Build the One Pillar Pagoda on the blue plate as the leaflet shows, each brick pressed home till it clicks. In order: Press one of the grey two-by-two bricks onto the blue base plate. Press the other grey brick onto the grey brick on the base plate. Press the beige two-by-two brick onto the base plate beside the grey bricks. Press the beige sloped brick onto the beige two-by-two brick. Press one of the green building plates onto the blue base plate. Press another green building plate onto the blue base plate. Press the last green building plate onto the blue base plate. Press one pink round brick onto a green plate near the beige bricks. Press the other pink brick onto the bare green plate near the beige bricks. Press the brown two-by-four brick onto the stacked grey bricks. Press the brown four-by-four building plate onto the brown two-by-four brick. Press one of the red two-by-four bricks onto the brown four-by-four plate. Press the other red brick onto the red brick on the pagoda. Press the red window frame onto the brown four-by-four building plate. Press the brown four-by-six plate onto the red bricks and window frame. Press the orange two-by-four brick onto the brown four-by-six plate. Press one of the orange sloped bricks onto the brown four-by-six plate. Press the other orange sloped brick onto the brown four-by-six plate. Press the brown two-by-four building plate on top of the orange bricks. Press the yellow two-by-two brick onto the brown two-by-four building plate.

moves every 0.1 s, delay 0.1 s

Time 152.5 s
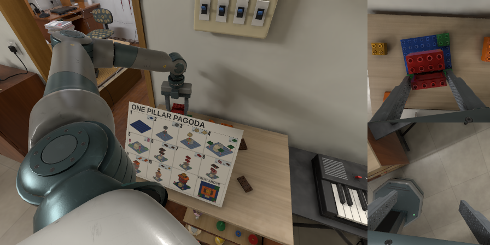C545 R619594230500600500561500420128e639539148 L491647413500600500599500483073e419552377 E552545

L500496498
L500485498
L503472498
L511461494
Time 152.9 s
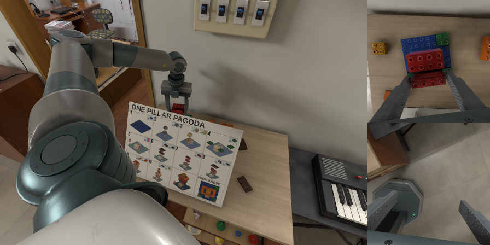C545 R619594230500600500561500420128e639539148 L491644413500600500599500483073e418552377 E552545

L523457489500499500500
Re500501501 L539466481500498500500e526487512
L553479476500496500508e541484517
L561493472500495500500
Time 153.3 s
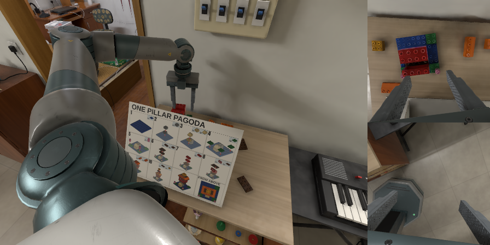C545 R619594230500600500561500420128e639539149 L501631409500600500599500484073e421549378 E552545

L564503471500494500511
L564511470500493500500
L564515471500493500510
L563519471500493499500
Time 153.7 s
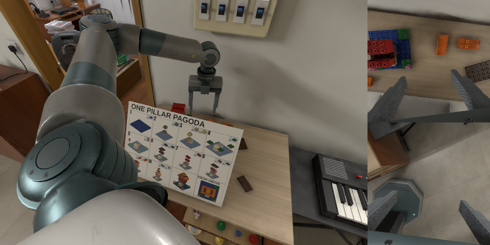C545 R619593230500600500561500420128e638538148 L522632399499600500600501492101e438544384 E552545

L561523472500493499507e565501508
L559527473500494499500
L558530474500494499500
L554535475500495499500
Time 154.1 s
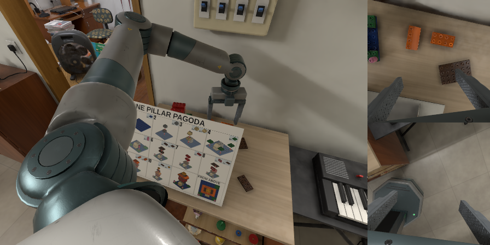C545 R618592230500600500561500420128e638538148 L544640390499600500600501500108e461543388 E552545

L547541477
L534540484500498499500
L520535490
L508521495
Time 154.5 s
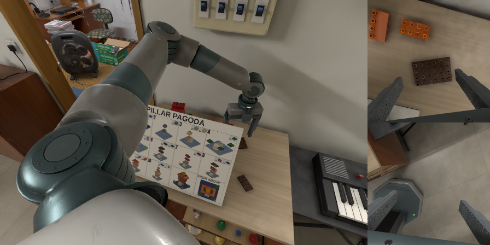C545 R618592230500600500561500420128e638537148 L559653383499600500600501504108e481550387 E552545

L502510498
hold
hold
hold
hold
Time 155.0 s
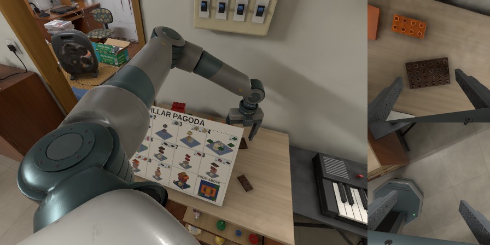C545 R618592230500600500561500420128e638538148 L561658382500600500600500504108e484553386 E552545

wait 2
L498499500
hold
L499499500
hold
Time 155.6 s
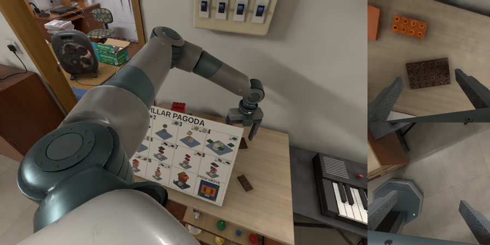C545 R618592230500600500561500420128e638538148 L561658382500600500600500504108e484553387 E552545

hold
L499505499
L499511499
L499514499
L499512499
L499508500
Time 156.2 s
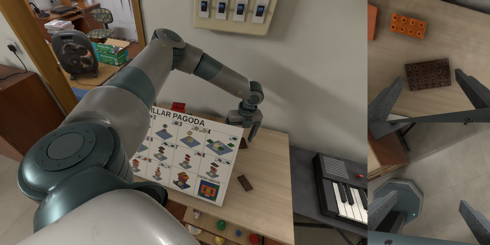C545 R618592230500600500561500420128e638538148 L561661382500600500600500504108e484555386 E552545

L499504500
hold
L499500499500500500460
L499499499500500500460
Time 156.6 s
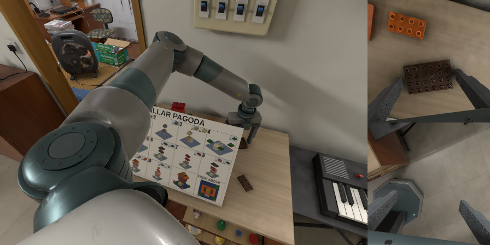C545 R618592230500600500561500420128e638538148 L561663382500600500600500504108e485556386 E552545

L499499499500500500460
L499499499500500500490
L498497500501500500490
L495484502501500500490
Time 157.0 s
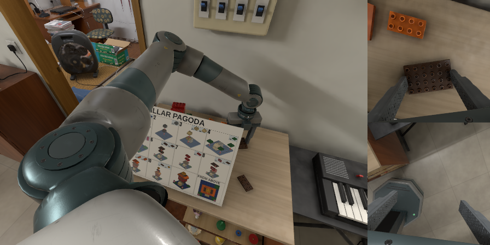C545 R618592230500600500561500420128e638538148 L561663382500600500600500504089e485556386 E552545

L488469505500501500500
L474458514500502500500
L458456521500504500500
L445460528500505500500e442479503
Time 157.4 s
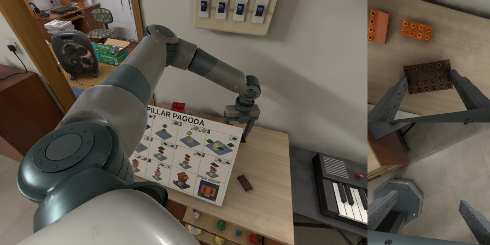C545 R618592230500600500561500420128e638538148 L555653385500600501600500503089e479552387 E552545

L439464530499506501500
L437469532499507501500
L437471532500507501500
L436473533500507501500
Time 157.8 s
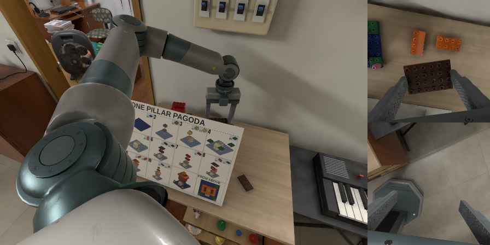C545 R618591230500600500561500420128e638537148 L535640396500600500600500495089e457545388 E552545

L436474532500507501500
L435476533500507501500
L436478533500507500500e451501485
L437484532501505500500
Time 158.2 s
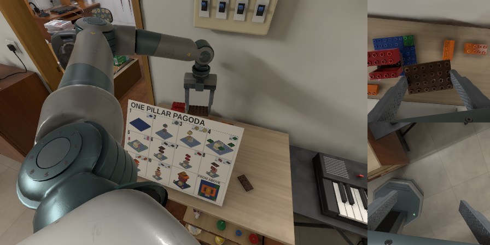C545 R619592230500600500561500420128e638537148 L513632408500600500599500487089e435546384 E552545

L441491530501504500500
L454504522
L471513514500501501500
L486514506
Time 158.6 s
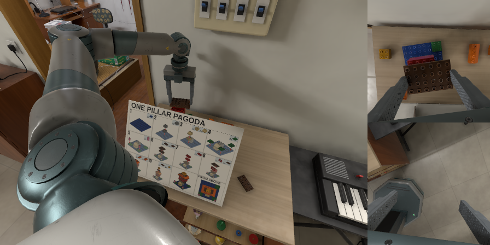C545 R619592230500600500561500420128e639538148 L494631418501600500598499482089e420548378 E552545

hold
hold
hold
hold
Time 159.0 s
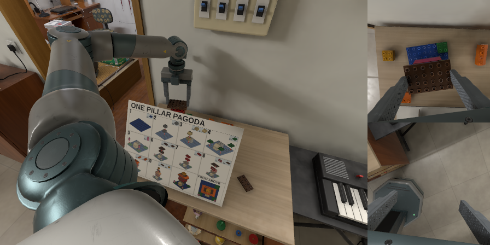C545 R619592230500600500561500420128e638538148 L492634419500600500598500482089e419549377 E552545

hold
hold
L501498499
L501498498
L501498498
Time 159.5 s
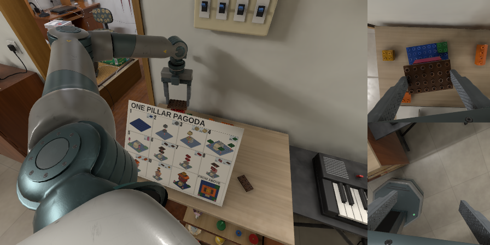C545 R619592230500600500561500420128e639538148 L492634419500600500598500482089e419549377 E552545

hold
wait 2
L500500499
L500501499
L500502499
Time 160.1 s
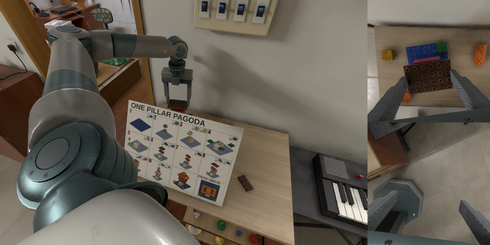C545 R619592230500600500561500420128e639538148 L492634419500600500598500482089e419549377 E552545

L500502499
L500502499
L500502499
L499501498
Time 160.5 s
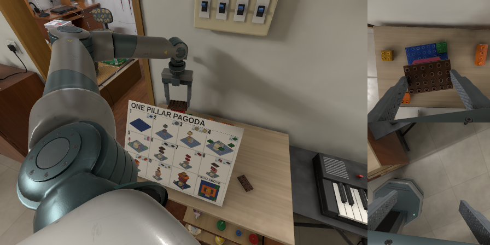C545 R619592230500600500561500420128e639538148 L492635419500600500598500482089e420549378 E552545

hold
L500500498
hold
L500500500
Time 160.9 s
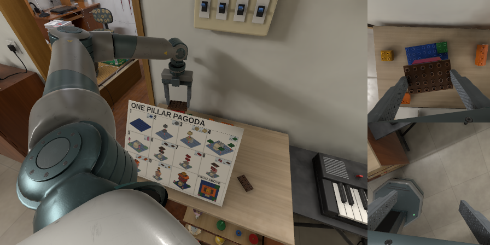C545 R619592230500600500561500420128e639538149 L492635419500600500598500482089e420549378 E552545

L499501500
L498506500
L497512499
L496517499
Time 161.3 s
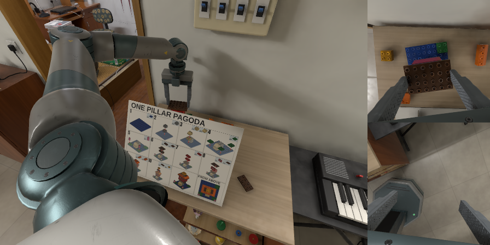C545 R619592230500600500561500420128e639538149 L492635419500600500598500482089e420549378 E552545

L495522499499500501500
L494522500
L494519499498500501500
hold
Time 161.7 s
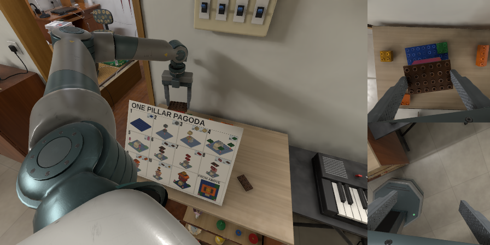C545 R619593231500600500561500420128e639538150 L492637420500600500598500482089e420550379 E552545

L495518500
hold
L495517500
L497509499
L499501498500500500500
L500499498
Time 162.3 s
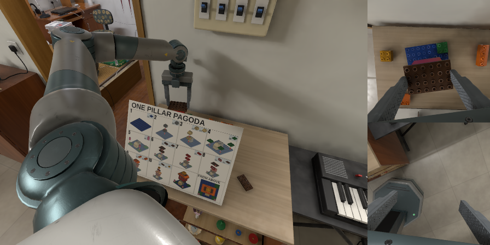C545 R619592231500600500561500420128e639538150 L492637420500600500598500482089e420550379 E552545

L500499498500500500510
hold
hold
hold
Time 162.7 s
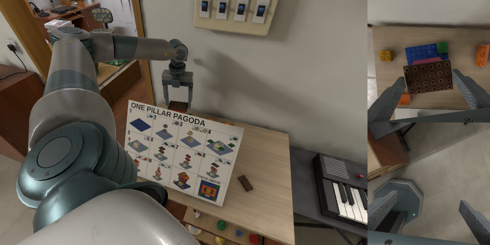C545 R619592230500600500561500420128e639538148 L492636418500600500598500482099e420550377 E552545

L501497498
L509490494
L520483487501500500495
L538481479501501500500e525489510
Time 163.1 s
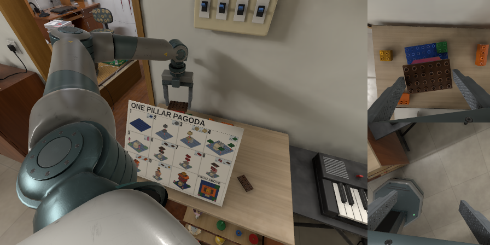C545 R619592230500600500561500420128e639538148 L493636418500600500598500482099e420550378 E552545

L554485473500502500489e538486515
L565495474500505500500e554485519
L570505478500507500494
L570516484500509500500
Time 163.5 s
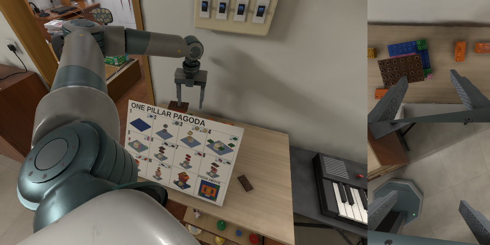C545 R619592230500600500561500420128e639538149 L509631411500600501598500480088e431545382 E552545

L570523489499509500500
L569527493499509499500
L568529498500508499500
L561533502
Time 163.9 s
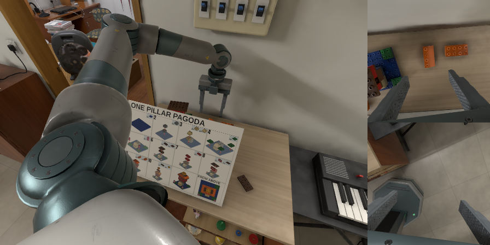C545 R619592230500600500561500420128e638538148 L534638406499600500595501469082e455545387 E552545

L550537506
L532539506e546521498
L516536505
L505524503
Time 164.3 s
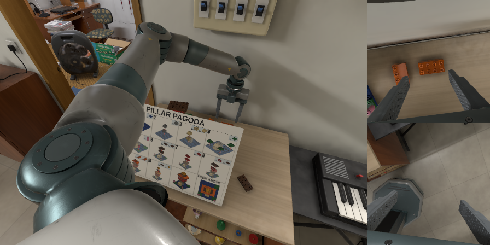C545 R618592230500600500561500421128e638537148 L552650407499600500594501465082e476551387 E552545

L500511501
hold
hold
hold
